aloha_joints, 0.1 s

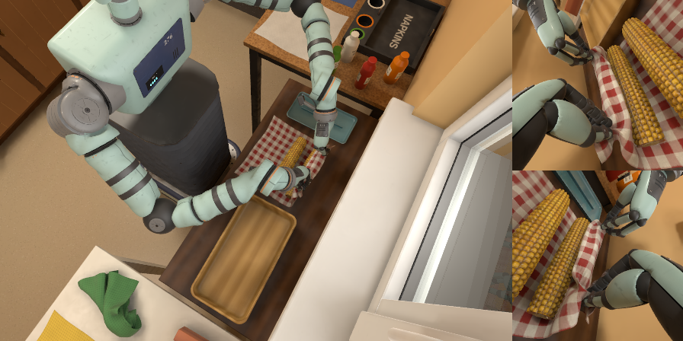R joints 53 27 -38 93 68 -77 -2, 569 -32 85, 31 -9 -95, 34 94 2, 0, tips 11 34 106, 15 43 106, 3 41 106. L joints 65 51 -60 96 80 -52 -6, 572 107 85, 31 8 -95, -31 95 -2, 0, tips 11 -30 105, 18 -40 105, 3 -40 106. Torso joints 207. Base. Camera 603 -333 984, -18 29 -94, 85 52 -1
[1.126, 0.895, -1.054, 1.683, 1.389, -0.911, -0.102, 0.00, 0.011, -0.030, 0.105, 0.018, -0.040, 0.105, 0.003, -0.040, 0.106, 0.932, 0.479, -0.659, 1.618, 1.182, -1.348, -0.031, 0.00, 0.011, 0.034, 0.106, 0.015, 0.043, 0.106, 0.003, 0.041, 0.106, 0.207, 0.000, 0.000, 0.000]

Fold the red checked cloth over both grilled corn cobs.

[1.078, 0.948, -1.052, 1.815, 1.321, -0.900, -0.085, 0.00, 0.015, -0.053, 0.095, 0.015, -0.025, 0.098, 0.004, -0.031, 0.101, 0.874, 0.518, -0.681, 1.757, 1.161, -1.360, -0.033, 0.00, 0.015, 0.060, 0.095, 0.015, 0.025, 0.098, 0.004, 0.032, 0.101, 0.207, 0.000, 0.000, 0.000]
